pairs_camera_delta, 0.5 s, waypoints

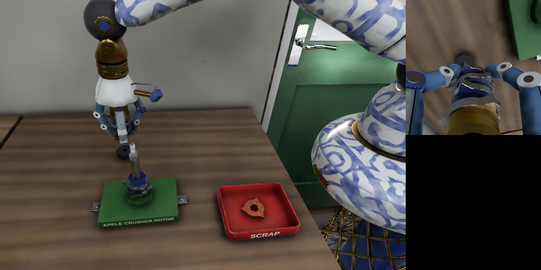R -191 -8 618, -7 79 61, -68 41 -61, 38, tips 0 -27 146, 23 13 146, -24 14 146. Base. Camera 478, 6 -79 -61

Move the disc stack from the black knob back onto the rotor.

position x=+36 y=-29 z=-108 rotation rx=+0.0 ry=+0.1 rz=-0.2 grip=-15 thumb thumb_x=+0 thumb_y=+16 thumb_z=-6 index index_x=-21 index_y=-11 index_z=-10 middle middle_x=+21 middle_y=-12 middle_z=-10 | base forward=+0 left=+0 turn_left=+0.0
